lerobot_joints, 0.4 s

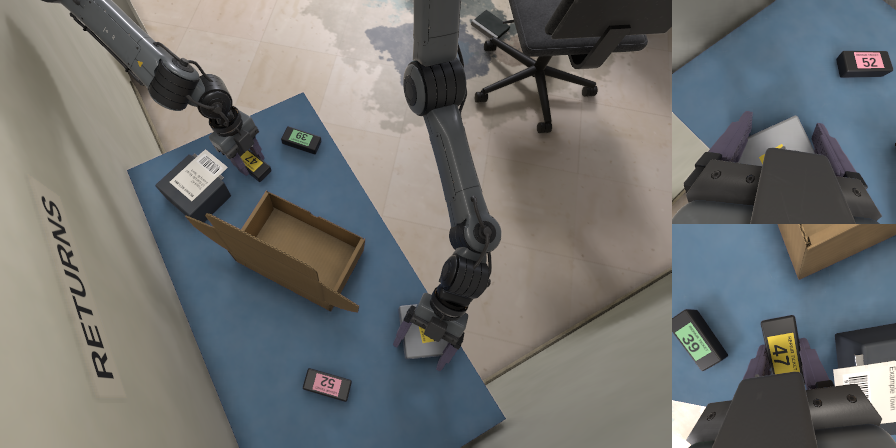R joints 44 29 -92 99 -49 -38 67, 324 -27 50, 8 25 -96, 95 -30 0, 43. L joints 18 11 40 53 -33 -41 -19, 579 493 37, 63 -6 -78, -10 -99 0, 87. Torso joints 562. Camera 726 384 988, -33 -16 -93, -39 92 -2
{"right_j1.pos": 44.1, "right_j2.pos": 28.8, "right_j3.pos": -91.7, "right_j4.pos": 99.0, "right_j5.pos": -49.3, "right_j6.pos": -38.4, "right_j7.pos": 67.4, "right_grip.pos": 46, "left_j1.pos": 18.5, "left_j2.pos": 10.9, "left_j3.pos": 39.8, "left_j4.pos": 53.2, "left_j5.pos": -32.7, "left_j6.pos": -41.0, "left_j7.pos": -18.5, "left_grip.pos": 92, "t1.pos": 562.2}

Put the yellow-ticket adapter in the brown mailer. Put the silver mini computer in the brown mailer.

{"right_j1.pos": 44.0, "right_j2.pos": 28.8, "right_j3.pos": -91.9, "right_j4.pos": 99.0, "right_j5.pos": -49.0, "right_j6.pos": -38.5, "right_j7.pos": 67.3, "right_grip.pos": 35, "left_j1.pos": 13.6, "left_j2.pos": 10.8, "left_j3.pos": 43.7, "left_j4.pos": 58.4, "left_j5.pos": -39.4, "left_j6.pos": -42.1, "left_j7.pos": -17.0, "left_grip.pos": 92, "t1.pos": 563.7}
